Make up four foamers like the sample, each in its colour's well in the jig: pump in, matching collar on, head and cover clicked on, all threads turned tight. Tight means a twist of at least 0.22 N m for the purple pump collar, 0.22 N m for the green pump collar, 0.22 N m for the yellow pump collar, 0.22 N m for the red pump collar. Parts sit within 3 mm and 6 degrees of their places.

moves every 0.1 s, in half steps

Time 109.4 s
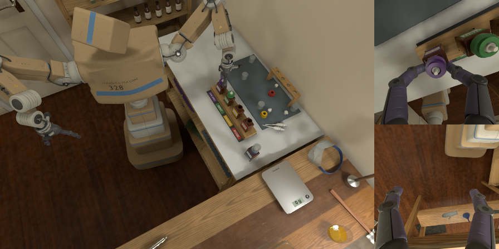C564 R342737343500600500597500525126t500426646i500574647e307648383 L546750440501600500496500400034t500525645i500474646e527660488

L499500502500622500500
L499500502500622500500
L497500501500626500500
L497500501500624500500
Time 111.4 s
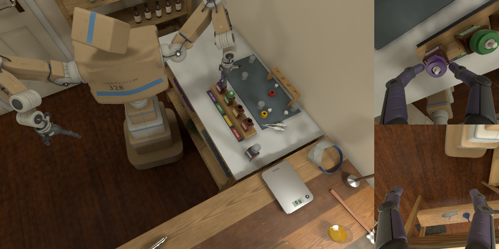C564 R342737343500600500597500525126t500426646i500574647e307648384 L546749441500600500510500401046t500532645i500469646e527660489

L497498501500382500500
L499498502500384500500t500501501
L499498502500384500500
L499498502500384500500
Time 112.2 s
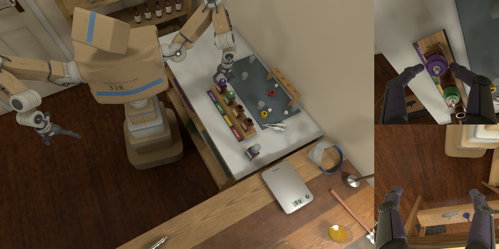C564 R342737343500600500597500525126t500426646i500574647e307648383 L546749440500600500598500521048t500533646i500468646e528661489

L499498502500384500500
L499498502498382499500
L499498502498384499500
L499496502499384502500
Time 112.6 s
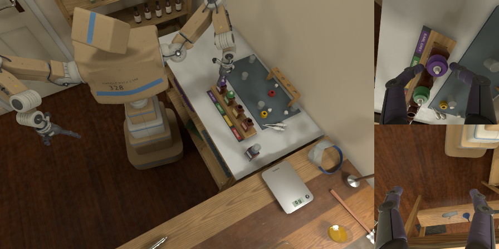C564 R342737343500600500597500525126t500426646i500574647e307648383 L546749440501600500550500586048t500533646i500468646e528662489

L499496502499382502500
L499498502500382500500
L497498501500384500500
L497498501500384500500
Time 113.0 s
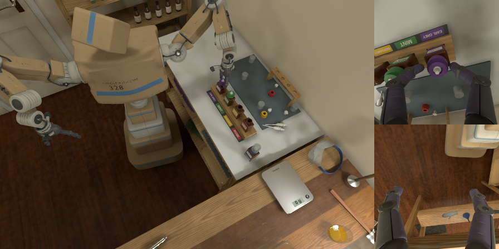C564 R342737343500600500597500525126t500426646i500574647e307648383 L546749440500600500469500595048t500533646i500468646e529663489

L499498502500386500500
L501498503500382500500
L499496502498390499500
L499496502498430499500
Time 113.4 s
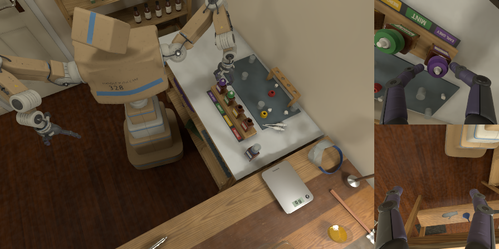C564 R342737343500600500597500525126t500426646i500574647e307648383 L546749440500600500410500543048t500533646i500468646e529663490

L498498504500472500500
hold
L497498501
Lt500494500i500504501
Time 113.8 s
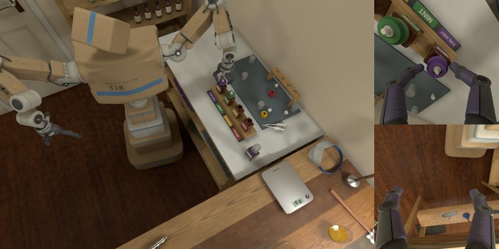C564 R342737343500600500597500525126t500426646i500574647e307648383 L546749440500600500405500532048t500533646i500468646e529664490

L498500504500502500500
L498502508500504500500t500494499i500504500
L499500506500504500500t500494500i500505500
L498498504498506499500t500494500i500505500
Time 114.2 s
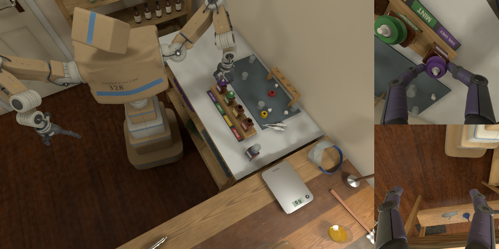C564 R342737343500600500597500525126t500426646i500574647e307648383 L546750441500600500406500534038t500526646i500472647e529664490

L499498502500510500500t500499500i500501500
L499498502500522500500t500495498i500510497
L499498502500556500500t500489496i500518494
L497498501500592500500t500484494i500523492
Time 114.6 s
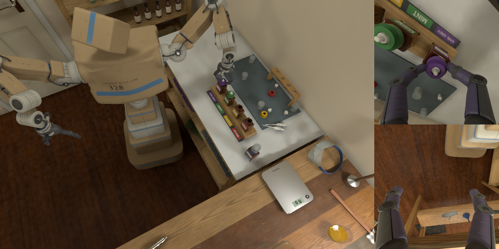C564 R342737343500600500597500525126t500426646i500574647e307648383 L546750441500600500415500552035t500525646i500474646e529664490

L497498501500610500500
L497498501500614500500t500484495i500523493
L499498502500614500500i500523492
L499496502500616500500
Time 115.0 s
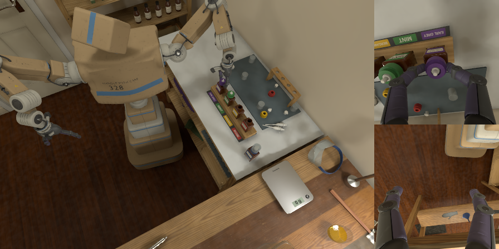C564 R342737343500600500597500525126t500426646i500574647e307648383 L546750441500600500477500597034t500524646i500474646e529663490

L499496502498616499500
L496498503498616499500
L496498503501616498500
L497498501501614498500
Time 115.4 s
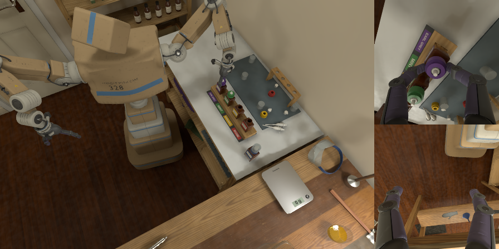C564 R342737344500600500597500525126t500426646i500574647e307648384 L546750441500600500556500583034t500524646i500474646e528663490

L499498502500616500500
L498498504500614500500
L498496504500614500500
L497496501500616500500
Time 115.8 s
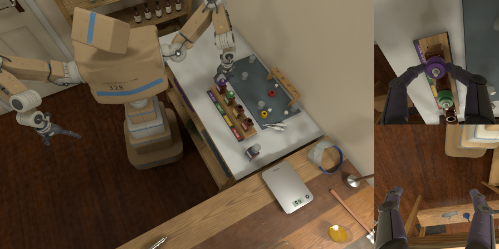C564 R342737343500600500597500525126t500426646i500574647e307648383 L546750441500600500599500516034t500524646i500474646e528662490

L497498501500616500500
L499498502501614498500
L498498504501616498500
L498498504500614500500
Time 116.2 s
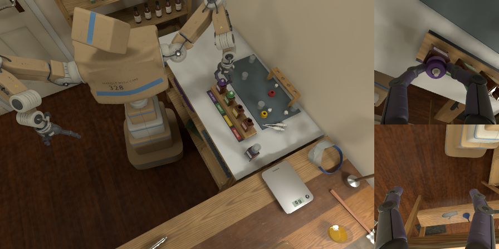C564 R342737343500600500597500525126t500426646i500574647e307648383 L546751441500600500578500438034t500524646i500474646e528661489

L498498504500614500500
L499498502500616500500
L499498502500614500500
L499498502500614500500
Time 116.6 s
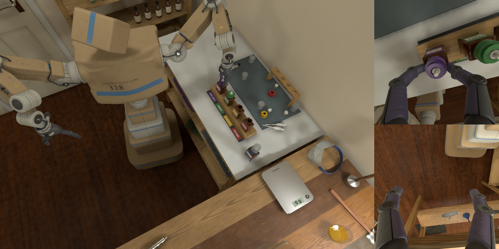C564 R342737343500600500597500525126t500426646i500574647e307648384 L546751441500600500508500400034t500524646i500474646e528661489

L499498502500614500500
L499498502500614500500
L499498502500614500500
L499498502500616500500
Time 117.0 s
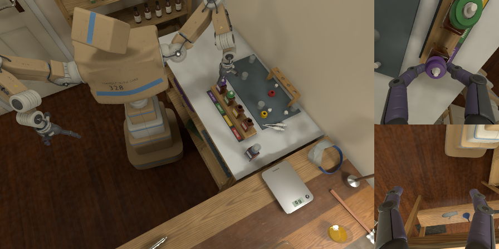C564 R342737343500600500597500525126t500426646i500574647e307648384 L546751441500600500433500426034t500524646i500474646e527660489

L499498502500614500500
L499498502500608500500
L499498502498568499500
L499496502498528499500
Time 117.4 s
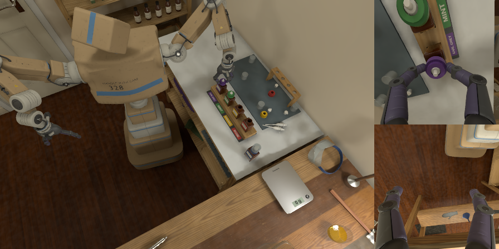C564 R342737343500600500597500525126t500426646i500574647e307648384 L546751441500600500401500486034t500524646i500474646e527660489

hold
hold
L499496502500496500500t500488496i500518495
L499496502500488500500t500496499i500506499
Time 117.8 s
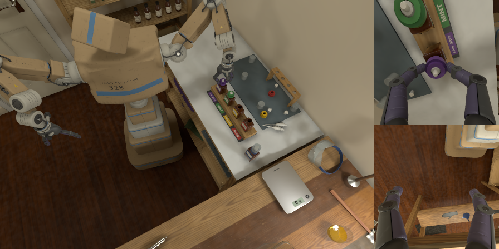C564 R342737343500600500597500525126t500426646i500574647e307648383 L546751441500600499401500488034t500524646i500474646e527660489

L499494502500454500500t500501500i500499500
L499494502500416500500t500503500i500497500
L498496504500396500500t500505500i500495500
L496496503500390500500t500507500i500494500
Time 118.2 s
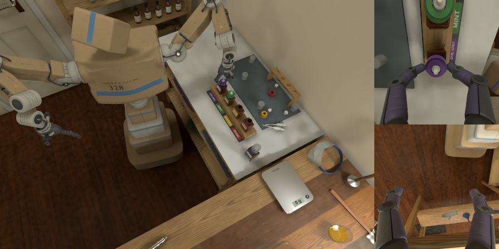C564 R342737343500600500597500525126t500426646i500574647e307648383 L546750441500600500419500442041t500528646i500470647e527660489

L496498503500386500500t500506500i500497500
L497498501500384500500t500503500
L499498502500386500500
L499496502500384500500
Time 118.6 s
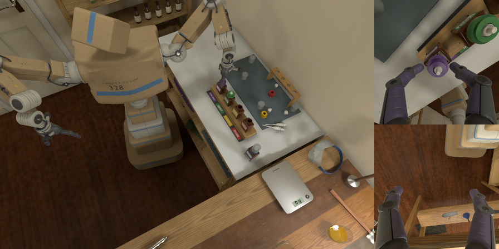C564 R342737343500600500597500525126t500426646i500574647e307648383 L546750441500600500487500401049t500533646i500467647e527661489

L499496502500384500500
L497498501500386500500
L497498501500388500500
L497498501500386500500
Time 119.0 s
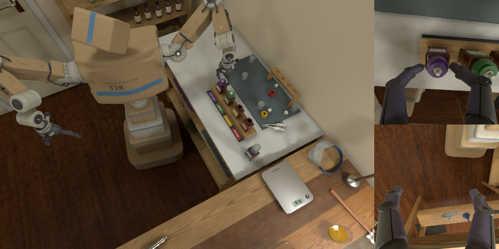C564 R342737343500600500597500525126t500426646i500574647e307648383 L546750441500600500563500422049t500533646i500467647e527661489

L499498502500384500500
L499498502500386500500
L499496502500386500500
L497496501500386500500
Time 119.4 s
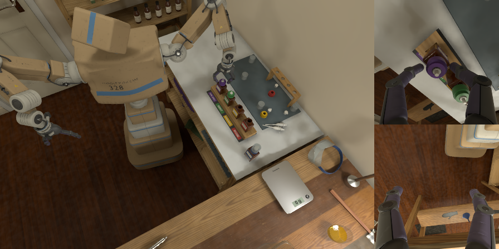C564 R342737343500600500597500525126t500426646i500574647e307648383 L546750441500600500600500493049t500533646i500467647e528662489

L497498501500384500500
L497498501500386500500
L499498502500384500500
L499498502500386500500
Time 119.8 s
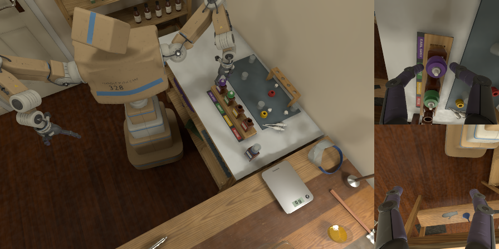C564 R342737343500600500597500525126t500426646i500574647e307648383 L546750441500600500573500568049t500533646i500467647e528662489

L499498502498386499500
L499496502498392499500
L499496502500432500500
L499498502500472500500
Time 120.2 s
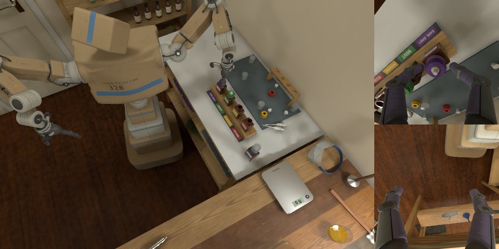C564 R342737344500600500597500525126t500426646i500574647e307648383 L546750441501600500512500599049t500533646i500467647e528663490

hold
hold
L498498499500504500500t500495500i500505500
L498500499500510500500
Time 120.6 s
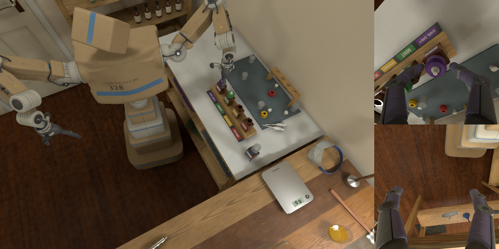C564 R342737343500600500597500525126t500426646i500574647e307648383 L546750441501600500511500599047t500532646i500468647e529663490

L498500499500514500500t500495500i500505500
L498500499500524500500t500495500i500505500
L497498501500554500500t500495500i500505500
L499498502500588500500t500501500i500505500
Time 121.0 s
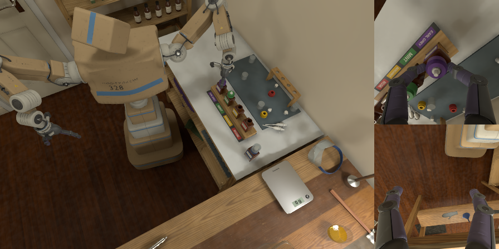C564 R342737343500600500597500525126t500426646i500574647e307648383 L546751440500600500532500595037t500527646i500473647e529663489

L499498502500604500500t500494498i500509497
L499498502500606500500t500482494i500525490
L498498504500608500500t500471488i500538481
L498496504500604500500t500469487i500540479
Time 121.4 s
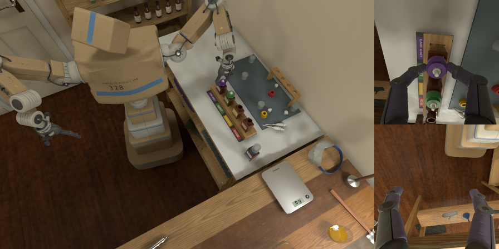C564 R342737343500600500597500525126t500426646i500574647e307648383 L546751440500600500588500548033t500526646i500476646e529663489

L496496503500584500500t500469486i500541478
L497496501500560500500t500470487
L497498501500546500500
L499498502500544500500
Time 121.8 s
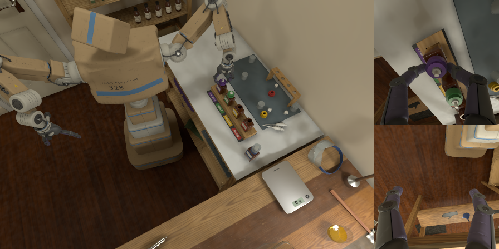C564 R342737343500600500597500525126t500426646i500574647e307648383 L546751440500600500600500501033t500525645i500475646e529662489

L499498502498542499500
L499498502498542499500
L496496503500542500500
L498496504501542498500
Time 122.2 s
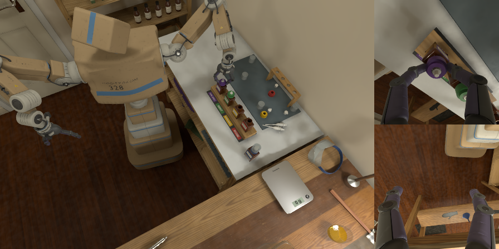C564 R342737344500600500597500525126t500426646i500574647e307648383 L546751441500600500595500470033t500525645i500475646e528662489

L499498502501542498500
L499498502500542500500
L499498502500544500500
L499496502500542500500
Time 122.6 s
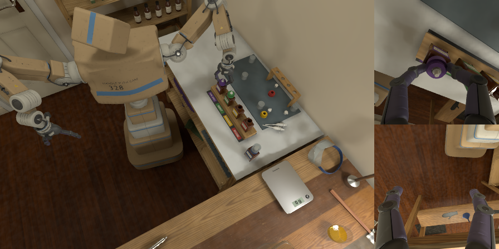C564 R342737343500600500597500525126t500426646i500574647e307648383 L546751441500600500582500443033t500525645i500475646e528662489

L497496501500542500500
L499496502500542500500
L499498502498542499500
L499498502498540499500
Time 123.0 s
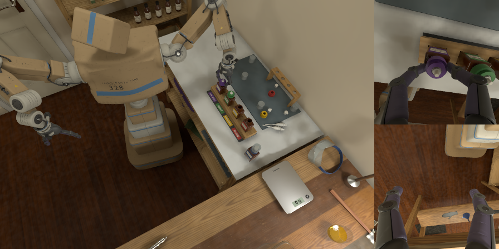C564 R342737343500600500597500525126t500426646i500574647e307648383 L546751441500600500561500421033t500525645i500475646e528662489

L499498502500500500500
L499498502
hold
hold
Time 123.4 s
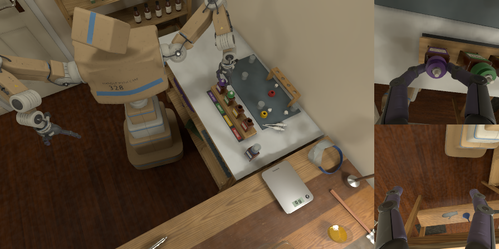C564 R342737343500600500597500525126t500426646i500574647e307648383 L546751441500600500561500421033t500525645i500475646e528662489

hold
L497496501500502500500
L497496501500512500500t500469486i500543477
L499496502500522500500
L499498502500526500500
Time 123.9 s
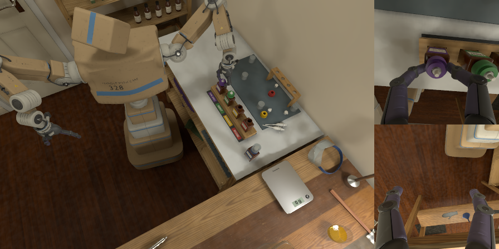C564 R342737343500600500597500525126t500426646i500574647e307648383 L546751441500600500555500416033t500525645i500475646e528661488

L499498502500522500500
hold
L499498502498506499500i500544476
hold
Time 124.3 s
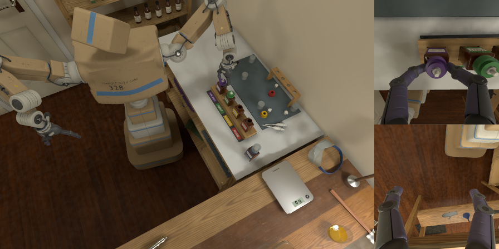C564 R342737343500600500597500525126t500426646i500574647e307648383 L546751441500600500547500412033t500525645i500475646e528661489

hold
L498498504t500476490i500535484
L498500504t500491498i500513497
L498498504t500501500i500499500
L499496502t500503500i500497500
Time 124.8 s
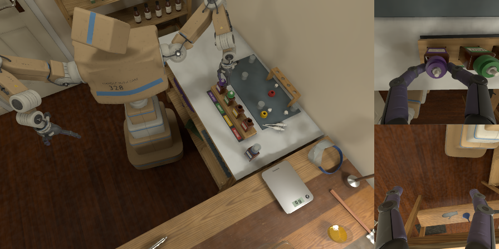C564 R342737343500600500597500525126t500426646i500574647e307648383 L546751441500600500547500412035t500526646i500474646e528661489

L499494502t500505500i500496500
L499490502t500507500i500493500
L500472500
L506454497i500496500
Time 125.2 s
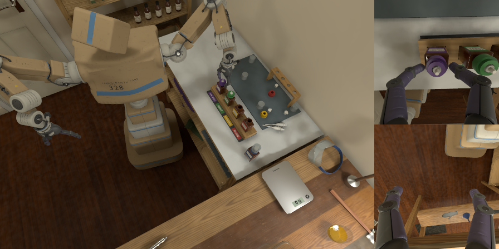C564 R342737343500600500597500525126t500426646i500574647e307648383 L546749441500600500546500411049t500533646i500468646e527660489

L532450485501502498500t500501500
L561462471501506498500
L588480458501514494500
L601496449499522488500
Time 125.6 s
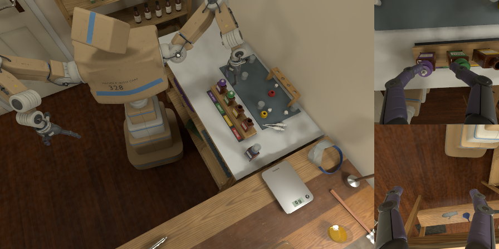C564 R342737343500600500597500525126t500426646i500574647e307648383 L557741435502600500542500409051t500534646i500467646e530657481

L608506448500524487500
L611512448501526485500
L607518448501526485500
L606522449501526485500
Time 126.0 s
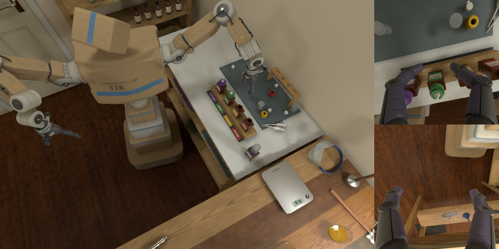C564 R342737343500600500597500525126t500426646i500574647e307648384 L580744423510600500524498403051t500534646i500467646e538659463

L605528451501526485500
L605536451502526483500
L599550457502524483500
L592564462503524486500
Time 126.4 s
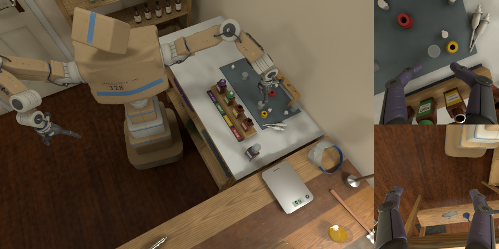C564 R342737343500600500597500525126t500426646i500574647e307648384 L602752413519598500506499400051t500534646i500467646e544667445

L576576472501518489500
L560582480500512491500
L541572490
L525556495
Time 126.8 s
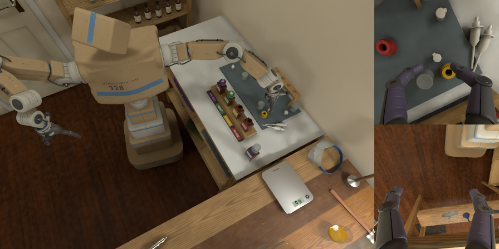C564 R342737343500600500597500525126t500426646i500574647e306648384 L616768408523597500497501400051t500534646i500466646e548682432

L510530498
hold
hold
hold
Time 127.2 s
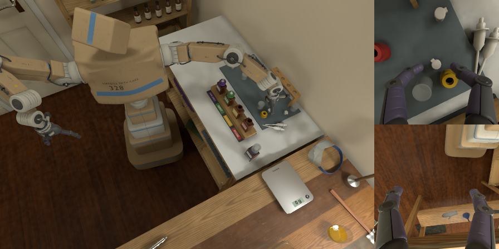C564 R342737343500600500597500525126t500426646i500574647e306648384 L617773408524597499497500400051t500534646i500466646e549686431

hold
hold
L495496502
hold
hold
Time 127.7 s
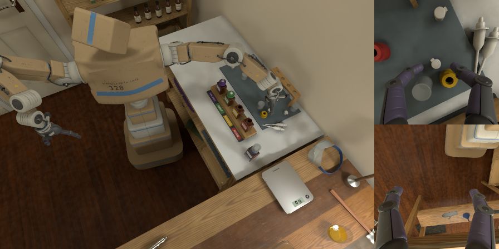C564 R342737343500600500597500525126t500426646i500574647e307648384 L617773408524597499497500400051t500534646i500466646e549685432

hold
L497498505t500496500i500505500
L496500507503502499500
L497504505t500495500
L499506502t500496500i500505500
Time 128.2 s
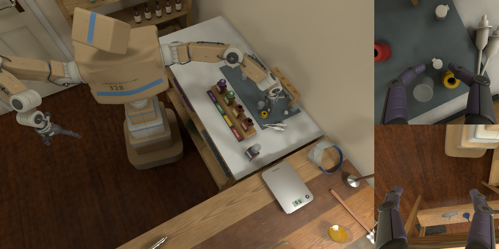C564 R342737343500600500597500525126t500426646i500574647e307648384 L617774409524597500496501400042t500529646i500471646e549686432

L502508501t500495500i500505500
L501508503t500496500i500505500
Lt500496500i500505500
Lt500496500i500505500
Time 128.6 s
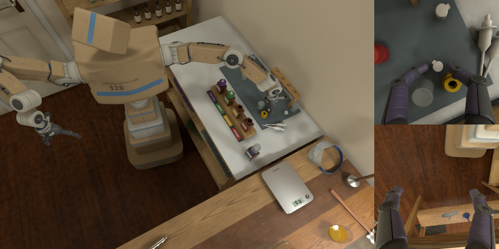C564 R342737343500600500597500525126t500426646i500574647e307648384 L618776409524597500496501400031t500524646i500477646e549688431

Lt500496500i500505500
Lt500496500i500505500
Lt500496500i500505500
Lt500496500i500505500
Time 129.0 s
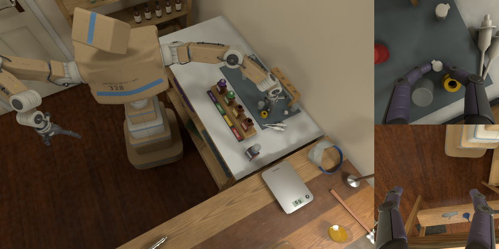C564 R342737343500600500597500525126t500426646i500574647e307648384 L618776409525597500496501400020t500519646i500483646e549688431

Lt500496500i500505500
L496492500t500496500i500505500
L490472502t500498500i500503499
L483446502497498501500t500494497i500510495
